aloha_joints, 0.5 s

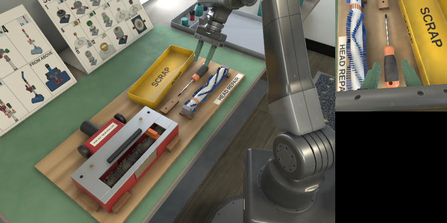R joints 60 49 64 27 86 51, 360 -437 943, 25 48 -84, 89 -46 0, 41. Torso joints 444. Base. Camera 306 434 1600, 15 -66 -74, -98 -19 -3
[1.049, 0.850, 1.122, 0.475, 1.506, 0.891, 0.37, 0.444, 0.000, 0.000, 0.000]

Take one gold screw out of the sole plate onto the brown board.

[0.830, 0.614, 1.372, 0.445, 1.295, 1.217, 0.17, 0.444, 0.000, 0.000, 0.000]
